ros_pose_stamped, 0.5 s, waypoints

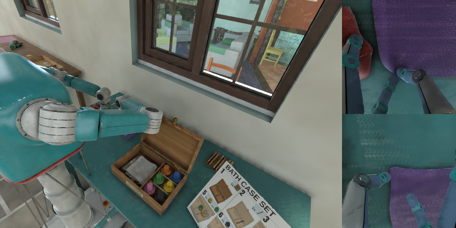R 409 -87 70, 0 1 -100, 71 70 0, 40, tips 0 -27 124, 96 0 108, 0 27 123, -92 0 113. L 418 112 28, 0 1 -100, 71 -70 -1, 0, tips 0 5 123, 75 0 122, 0 -6 123, -75 0 122. Base. Camera -80 -699 811, 67 42 -61, 59 -80 10
right_pose: {position: {x: 0.4086, y: -0.0866, z: 0.0702}, orientation: {x: -0.387, y: -0.922, z: -0.002, w: 0.002}}
right_gripper: {position: 0.0403}
right_thumb: {thumb_x: 0.0000, thumb_y: -0.0266, thumb_z: 0.1235}
right_index: {index_x: 0.0960, index_y: 0.0000, index_z: 0.1083}
right_middle: {middle_x: 0.0000, middle_y: 0.0272, middle_z: 0.1230}
right_ring: {ring_x: -0.0915, ring_y: 0.0000, ring_z: 0.1126}
left_pose: {position: {x: 0.4181, y: 0.1119, z: 0.0283}, orientation: {x: -0.923, y: -0.386, z: -0.002, w: 0.004}}
left_gripper: {position: 0.0000}
left_thumb: {thumb_x: 0.0000, thumb_y: 0.0047, thumb_z: 0.1232}
left_index: {index_x: 0.0750, index_y: 0.0000, index_z: 0.1221}
left_middle: {middle_x: 0.0000, middle_y: -0.0062, middle_z: 0.1229}
left_ring: {ring_x: -0.0750, ring_y: 0.0000, ring_z: 0.1216}
base: {forward: 0.0000, left: 0.0000, turn_left: 0.000}

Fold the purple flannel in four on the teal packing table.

right_pose: {position: {x: 0.4228, y: -0.0792, z: 0.0161}, orientation: {x: -0.387, y: -0.922, z: -0.012, w: -0.002}}
right_thumb: {thumb_x: 0.0000, thumb_y: -0.0267, thumb_z: 0.1235}
right_index: {index_x: 0.0961, index_y: 0.0000, index_z: 0.1079}
right_middle: {middle_x: 0.0000, middle_y: 0.0266, middle_z: 0.1231}
right_ring: {ring_x: -0.0960, ring_y: 0.0000, ring_z: 0.1084}
left_pose: {position: {x: 0.4180, y: 0.1119, z: 0.0283}, orientation: {x: -0.922, y: -0.386, z: -0.002, w: 0.004}}
left_thumb: {thumb_x: 0.0000, thumb_y: -0.0181, thumb_z: 0.1057}
left_index: {index_x: 0.0748, index_y: 0.0000, index_z: 0.1222}
left_middle: {middle_x: 0.0000, middle_y: 0.0240, middle_z: 0.0974}
left_ring: {ring_x: -0.0751, ring_y: 0.0000, ring_z: 0.1215}
